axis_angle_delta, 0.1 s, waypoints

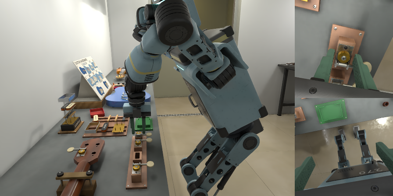R 299 17 339, 0 0 -100, 0 -100 0, 110. L 393 241 54, 0 0 -100, -100 3 0, 34. Base. Camera 375 1026 430, -3 -96 -28, -100 4 -4

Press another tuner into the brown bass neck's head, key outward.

right position: 0.0 0.0 0.0
left position: 0.0 0.0 -0.2; rotation: -0.47 -0.30 -0.83 0.4
base: 0.0 0.0 0.0
